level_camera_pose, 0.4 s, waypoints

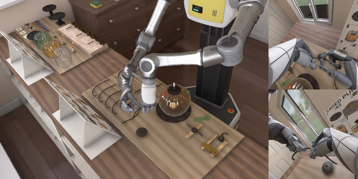R -79 965 867, 68 19 -71, -68 -22 -70, 0, tips 19 44 122, 19 58 123, 7 48 69, -11 46 62. L -52 948 864, -18 95 26, -8 -28 96, 0, tips 18 -42 123, 19 -60 125, 7 -47 80, -11 -43 71. Base. Camera 1903, -7 69 72, 99 10 0
R480741467568519429432478430000t500500500i500500500m500500500r500500500 L487737466482595526492472596000t500500500i500500500m500500500r500500500 B500500500

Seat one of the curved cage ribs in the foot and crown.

Rt500504498i500497499 Lt501489495i502511494m500500494r500503497
